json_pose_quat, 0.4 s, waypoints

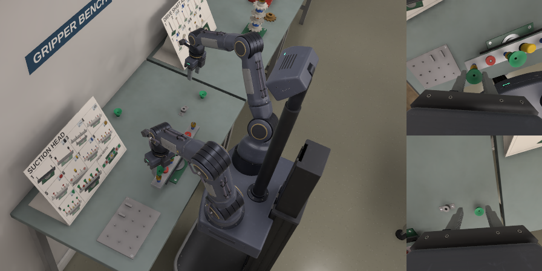R 482 -421 132, 0 -1 -100, -16 -99 1, 52. L 348 160 163, 0 0 -100, -44 -90 0, 36. Base. Camera -67 1016 1571, 19 -60 -77, -90 -43 12
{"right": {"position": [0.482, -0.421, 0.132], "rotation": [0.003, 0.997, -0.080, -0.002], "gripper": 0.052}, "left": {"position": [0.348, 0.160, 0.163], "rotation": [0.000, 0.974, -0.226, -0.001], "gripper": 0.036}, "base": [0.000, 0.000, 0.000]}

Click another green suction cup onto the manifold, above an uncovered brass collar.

{"left": {"position": [0.348, 0.161, 0.160], "gripper": 0.000}}
